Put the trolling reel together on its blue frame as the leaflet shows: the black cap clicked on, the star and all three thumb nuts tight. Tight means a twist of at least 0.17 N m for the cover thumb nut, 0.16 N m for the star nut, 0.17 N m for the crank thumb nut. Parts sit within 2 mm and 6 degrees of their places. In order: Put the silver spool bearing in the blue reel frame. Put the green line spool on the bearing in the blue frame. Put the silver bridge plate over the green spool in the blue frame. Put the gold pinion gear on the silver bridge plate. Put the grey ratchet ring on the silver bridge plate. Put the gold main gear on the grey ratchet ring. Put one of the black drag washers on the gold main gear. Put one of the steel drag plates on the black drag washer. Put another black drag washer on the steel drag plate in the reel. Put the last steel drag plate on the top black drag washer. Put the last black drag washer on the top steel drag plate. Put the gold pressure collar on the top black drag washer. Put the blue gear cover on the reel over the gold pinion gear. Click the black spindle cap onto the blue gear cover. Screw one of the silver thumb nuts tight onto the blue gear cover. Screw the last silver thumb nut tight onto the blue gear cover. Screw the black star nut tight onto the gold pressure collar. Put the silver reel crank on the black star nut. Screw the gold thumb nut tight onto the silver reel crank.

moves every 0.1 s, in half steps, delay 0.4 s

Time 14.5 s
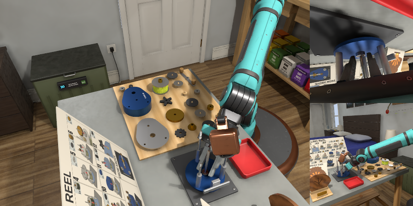C542 R527654343457567439582500442027

R542362564
R521358557505494496500
R501368557508488493504
R479408575516480491500
R465450593520472488500
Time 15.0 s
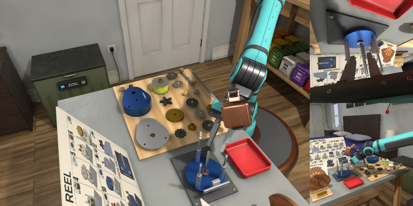C542 R536635356457566439582500442027

R459482608524468486500
R455494616526466487500
R453500620527464488500
R447502626529464489500
R442504635533462490500
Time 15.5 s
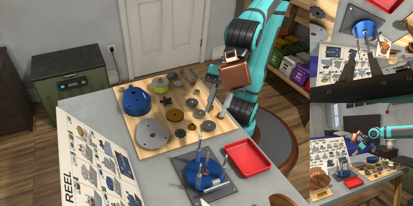C542 R532618371469575441589500454031

R439506645534460491500
R434508655539456492500
R430512665542454493500
R425518671545454497500
R425526675546454500500
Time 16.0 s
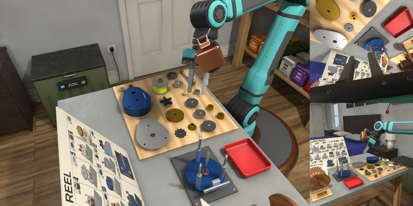C542 R522618396489587452597500478031

R423536674545454502500
R427550667544454503500
R435568649543456505500
R446582623539462508500
R462590586530472507500
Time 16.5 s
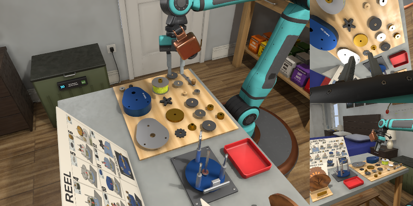C542 R507622428501597475600501509031

R477582556520482504500
R489556528
R495530513
R500512504504498502500
hold
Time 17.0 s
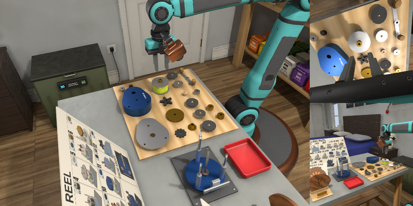C542 R497637450501600497594500533031

R502500501
hold
R500506500
R500528500
R500548500
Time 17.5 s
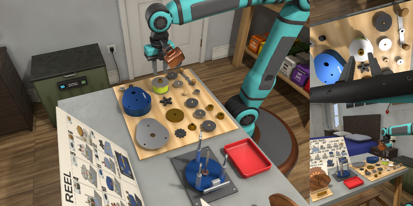C542 R496641452500600500594500535031

R500556500
R503550499
R503530499
R503514499
hold
hold
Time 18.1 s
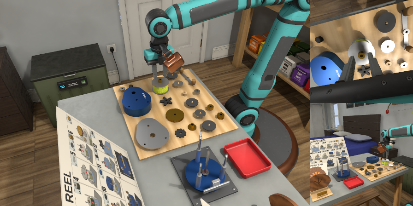C542 R495648452500600500594500535031

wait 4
R503498499
hold
hold
hold
R500498500500502500478
hold
hold
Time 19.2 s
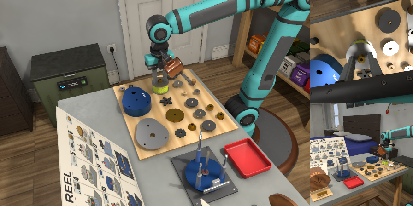C542 R496651452500600500594500535031

hold
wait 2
R502482501
R502464501
R502444501
R504438500
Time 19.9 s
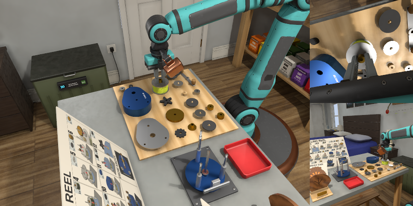C542 R495651452500600500594500534017

R503450499
hold
R502486501
hold
hold
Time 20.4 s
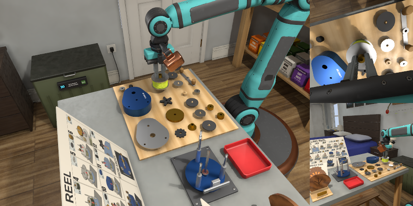C542 R496642452500600500594500534017

hold
R503466495
R507434483
R513404459
R522392430
R532394396
